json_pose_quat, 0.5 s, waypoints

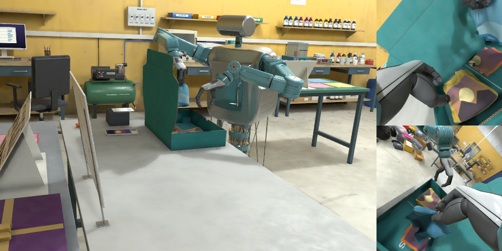R 462 -72 248, 0 1 -100, 34 94 1, 0, tips 14 37 126, 21 53 126, 3 50 126. L 509 153 178, 16 -8 -98, -89 42 -18, 38, tips 15 -20 124, 21 -73 125, 4 -73 125. Base. Camera 1841 1336 568, -69 -67 -27, -70 71 5
{"right": {"position": [0.462, -0.072, 0.248], "rotation": [0.000, -0.173, -0.985, -0.003], "gripper": 0.000, "thumb": [0.014, 0.037, 0.126], "index": [0.021, 0.053, 0.126], "middle": [0.003, 0.050, 0.126]}, "left": {"position": [0.509, 0.153, 0.178], "rotation": [0.047, -0.533, 0.841, -0.077], "gripper": 0.038, "thumb": [0.015, -0.020, 0.124], "index": [0.021, -0.073, 0.125], "middle": [0.004, -0.073, 0.125]}, "base": [0.000, 0.000, 0.000]}

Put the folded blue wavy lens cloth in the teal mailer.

{"right": {"position": [0.469, -0.144, 0.117], "rotation": [0.028, -0.200, -0.969, 0.141], "gripper": 0.001, "thumb": [0.017, 0.055, 0.119], "index": [0.020, 0.043, 0.122], "middle": [0.004, 0.043, 0.123]}, "left": {"index": [0.021, -0.072, 0.125]}}
